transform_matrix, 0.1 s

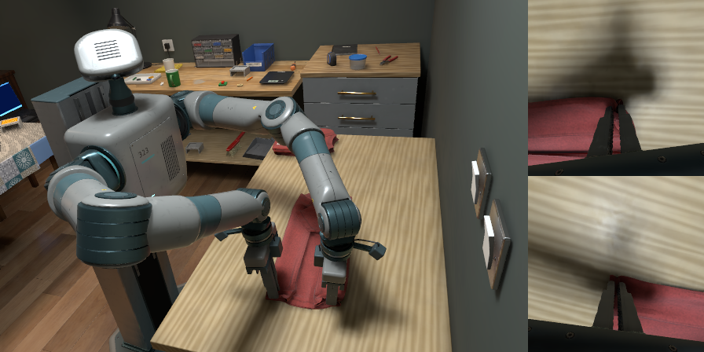R 515 -156 818, 10 2 -99, -18 98 0, 7. L 654 -130 817, -11 11 -99, 18 -98 -13, 10. Base. Camera 846 -793 1572, -39 77 -51, 91 39 -10
right matrix: -0.978 -0.183 0.105 0.515 -0.182 0.983 0.020 -0.156 -0.106 0.000 -0.994 0.818; gripper: 0.007
left matrix: 0.978 0.180 -0.106 0.654 0.191 -0.975 0.109 -0.130 -0.084 -0.127 -0.988 0.817; gripper: 0.010
base: 0.000 0.000 0.000

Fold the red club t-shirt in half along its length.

right matrix: -0.978 -0.183 0.102 0.515 -0.182 0.983 0.019 -0.156 -0.104 0.000 -0.995 0.817; gripper: 0.006
left matrix: 0.978 0.180 -0.109 0.653 0.192 -0.974 0.118 -0.128 -0.085 -0.136 -0.987 0.815
base: 0.000 0.000 -0.001
